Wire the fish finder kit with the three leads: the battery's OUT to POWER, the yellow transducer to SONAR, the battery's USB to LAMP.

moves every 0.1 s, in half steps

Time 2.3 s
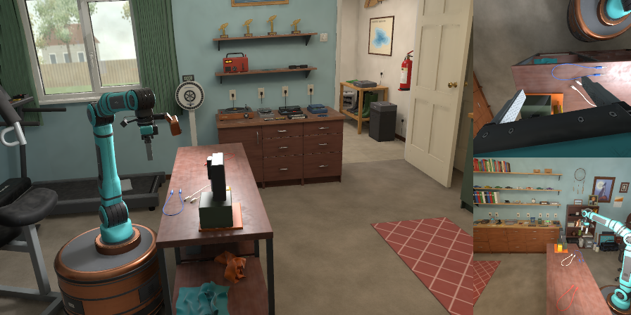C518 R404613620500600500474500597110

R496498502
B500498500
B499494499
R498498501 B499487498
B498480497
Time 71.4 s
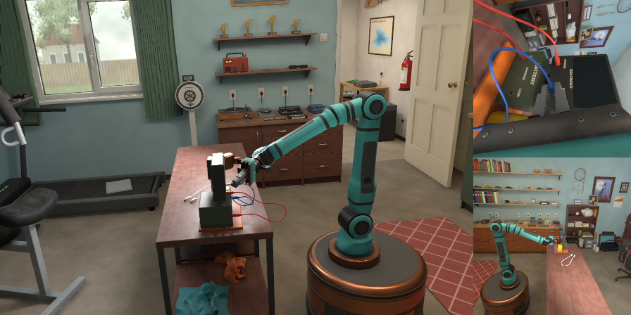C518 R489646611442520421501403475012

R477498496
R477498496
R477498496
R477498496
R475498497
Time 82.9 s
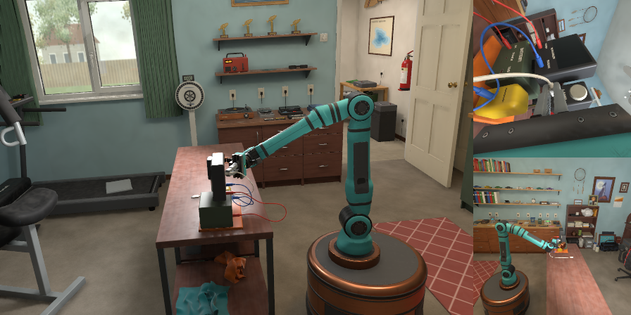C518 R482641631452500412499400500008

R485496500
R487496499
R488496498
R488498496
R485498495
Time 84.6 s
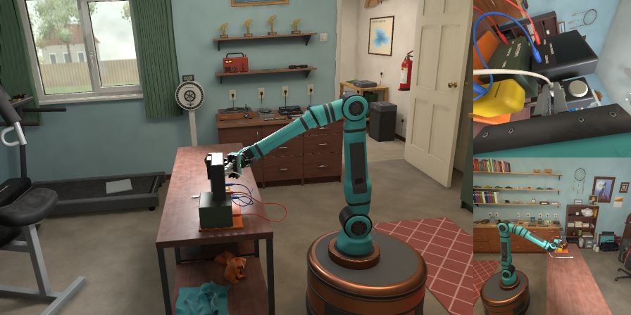C518 R478641631454500411500400500008

hold
R504498500502500499516
hold
hold
R503496501
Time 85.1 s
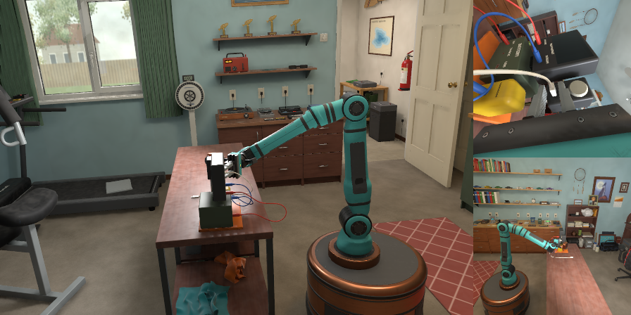C518 R478641631454501411500400500024

R503496503500500500512
R514498518
R526498537
R530502563504502500500
R525506578512504502500
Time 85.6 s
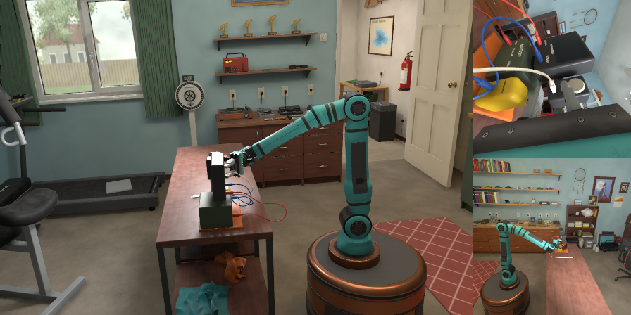C518 R481641636454501411500400499036

R504512574523504504500
R484516561536506505500
R468518543545508505500
R462520533550508506500
R459518527551508508500
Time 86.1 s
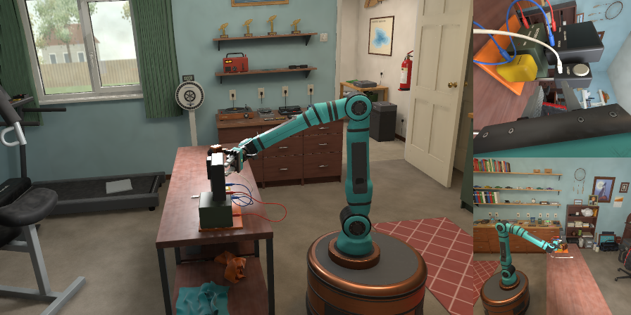C518 R478644647450519415502403477036

R457518526551508509500
R457516526551508509500
R459516525551506509500
R459516525551506509500
R457516526552508511500
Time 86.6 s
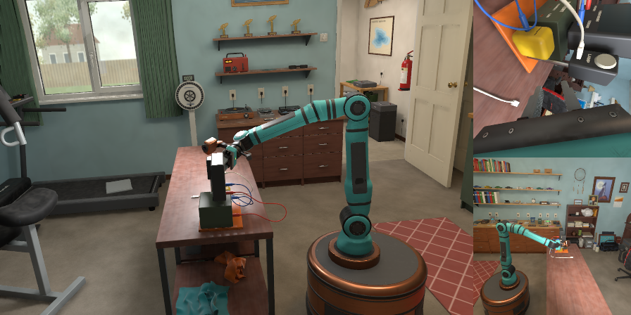C518 R470648652445543429506417445036

R457516528551508514500
R457514528551508514500
R459514525549508515500
R457514526550508516500
R459516525551508518500
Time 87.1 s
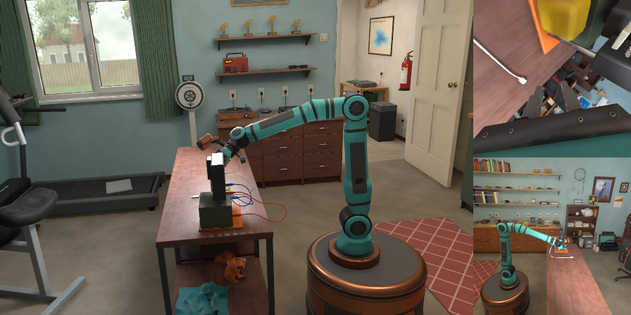C518 R461652658437559450509441420036

R459518525549508519500
R460520525549506519500
R460520523549506519500
R461522520549504519500
R463524519549504519500
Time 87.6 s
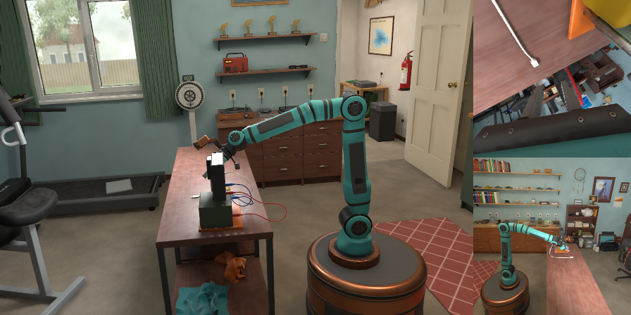C518 R452657663428564473511472404036

R464530517546502518500
R465536514542500518500
R469542508529500514500
R474544504518500508500
R484532502
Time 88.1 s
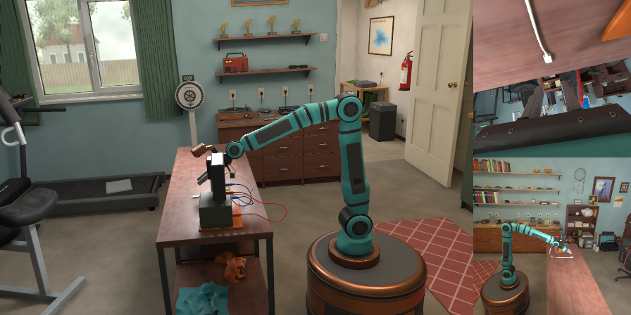C518 R445664665421561490512499401036

hold
R500506500
hold
hold
hold
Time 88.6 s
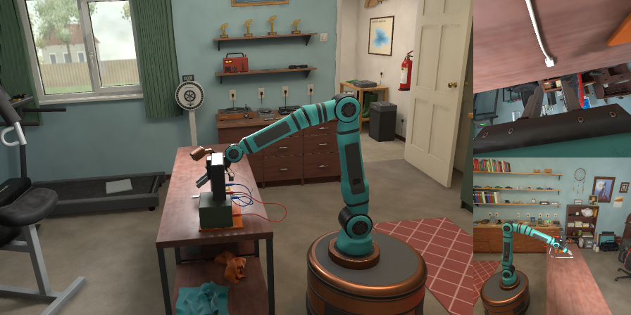C518 R444667665421561491512500401036

hold
R497514497
R491530495499502503500
R486550493499504503500
R486556493
R491550495
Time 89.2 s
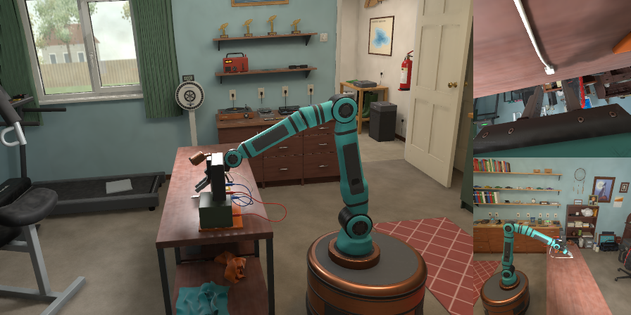C518 R442673664420560492510500401036

R497540497500502500500
R500532500
R500524500
R500516500
hold
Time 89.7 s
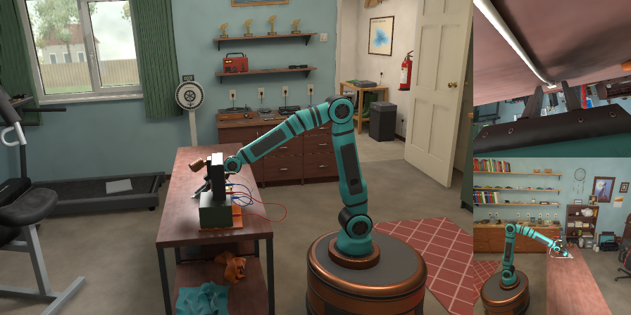C518 R441680664420560492509500400036

hold
R503498501500500500464
hold
hold
hold
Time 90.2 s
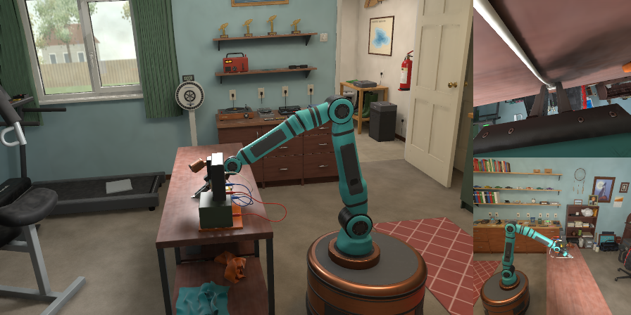C518 R441681664420560492509500400016

R502494499
R502478499
R502454499
R508422499
R520400501
R550396501500502496500
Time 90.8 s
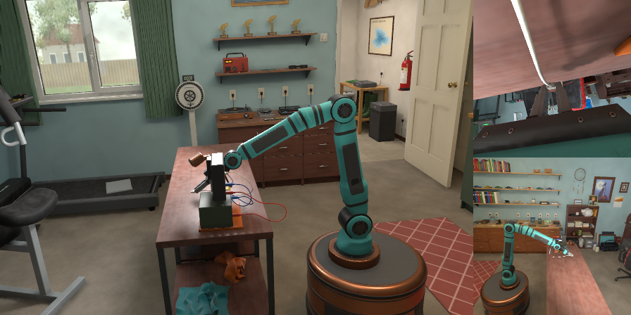C518 R442672664420560492510500400016

R583404503501502491500
R616432503502502480500
R638460505503502471500
R650482502503502460500
R655492500503502455500
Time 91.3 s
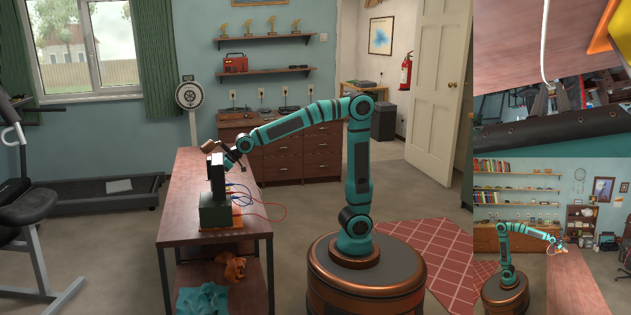C518 R463659665429570494508500400016

R655496489502502458500
R654498474503502464500
R645498452502502478500
R633496433501502491500
R613498411499502509500
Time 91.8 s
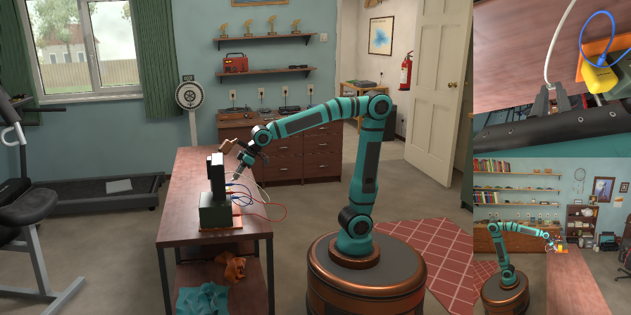C518 R492658659445583496507500400016

R593498393498502522500
R573498377497502536500
R557496369496502543500
R543498362496500543500
R525502360496500538500
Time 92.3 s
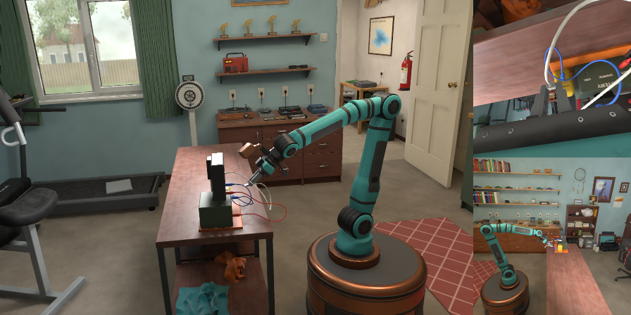C518 R506658636428569498504501400016

R487512372496498528500
R450524393496500517500
R428534423
R426540450
R442542474
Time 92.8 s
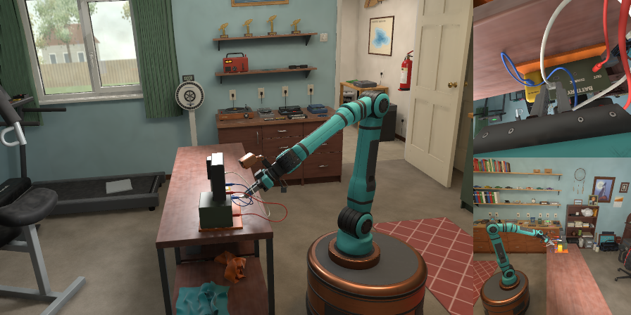C518 R498663616420560497504500400016

R463542489
R481532497
R494518500
hold
hold
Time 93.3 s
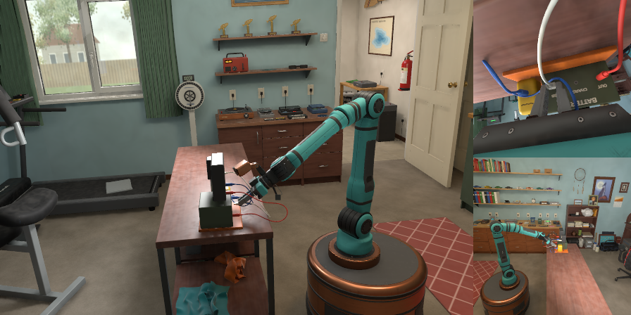C518 R494669614420560497504500400016

hold
hold
R496498500
R488500498501498502500
R485500500
R485498500
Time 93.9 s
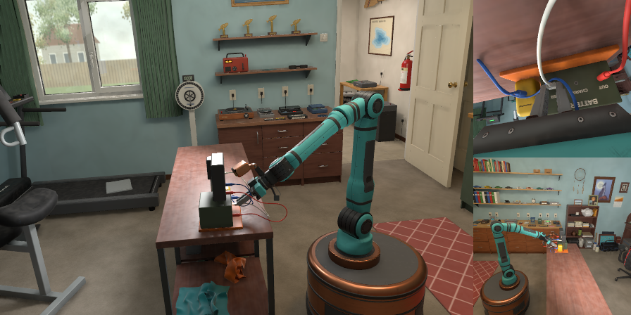C518 R492670614420559496504500400016

R487498501
R487498501
R487498501
R485498500
R483498500
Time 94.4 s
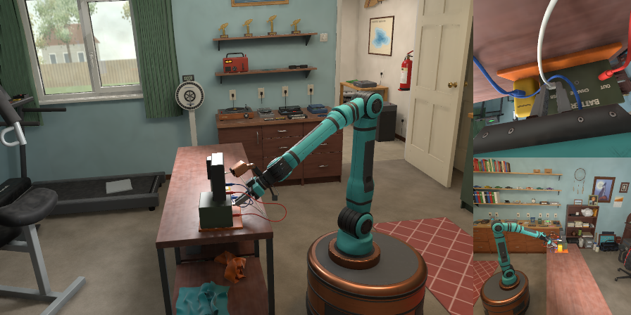C518 R490669614420560497504500400016

R483500500
R483500500
R487500501
hold
hold
R496498500
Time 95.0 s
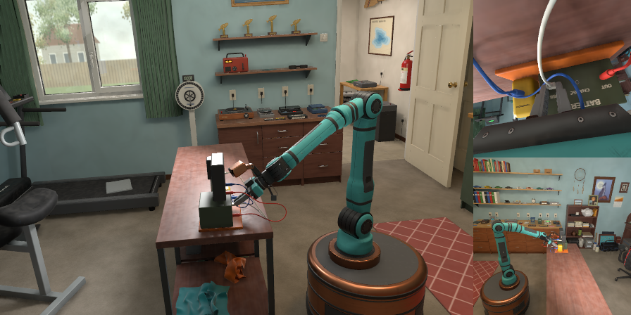C518 R489669614420560496505500400016

R503498501
R504498500
hold
hold
R503498501500500500516
